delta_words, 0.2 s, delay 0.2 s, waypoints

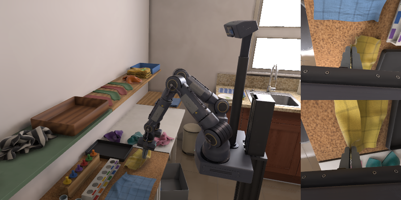R 17 816 1395, -16 99 5, -95 -17 27, 3. L -27 810 1220, -17 98 5, -95 -17 27, 2. Base. Camera 1670, 0 33 94, 100 -1 0

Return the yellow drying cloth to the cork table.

R right 40 down 30 near 10 tipnear 1 tipright 2 open 3 L right 40 down 40 near 10 tipnear 1 tipright 2 close 2 B500500500
